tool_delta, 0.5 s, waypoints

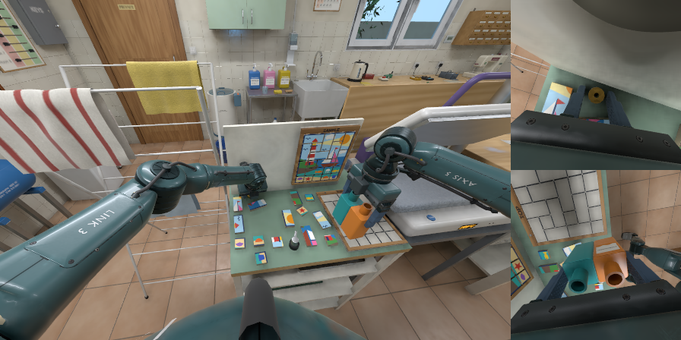R 290 390 310, 0 100 0, 20 0 -98, 95. L -23 558 516, -11 91 40, 97 1 25, 39. Base. Head 1 39. Camera 575, 0 63 78, 100 0 0

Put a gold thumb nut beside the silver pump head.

R500499500500500500496 L500500500500500501478 B500500500
